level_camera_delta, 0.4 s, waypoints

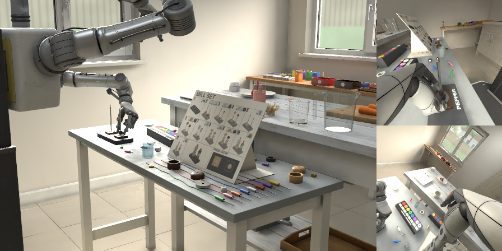R -154 54 1912, 0 100 0, 68 0 73, 72, tips 9 -10 133, 16 109 135, 7 47 80, -10 44 71. L -312 479 2062, -33 88 -35, -74 0 68, 17, tips 15 -27 135, 17 -74 136, 7 -46 72, -11 -44 65. Base. Camera 529, 0 22 98, 100 0 0

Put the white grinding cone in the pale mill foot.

R503501494500504501493t501505501i500498500m500500500r500500501 L502494502500500500501t500501500i499499500m499500507r500501506
